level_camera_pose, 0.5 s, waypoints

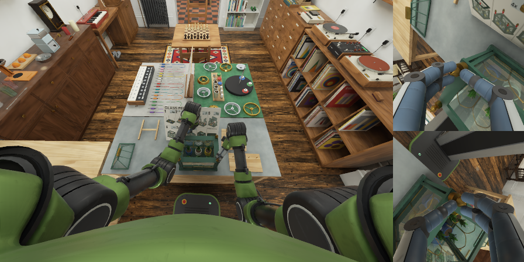R 138 762 262, -39 79 -47, -50 -61 -61, 5, tips 0 -11 144, 12 13 146, -12 9 146. L -95 762 423, -57 79 -24, 73 61 30, 6, tips 0 11 144, 12 -12 146, -12 -13 145. Base. Camera 986, 0 86 51, 100 0 0
R534690316461579453450439439005t500500500i500500500m500500500 L476691356443579476573561530006t500500500i500500500m500500500 B500500500

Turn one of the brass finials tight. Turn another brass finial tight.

R535691312443579524428438531000t500503499i500497499m500499499 L476691353457578545554562443000t500493498i500507498m500506499
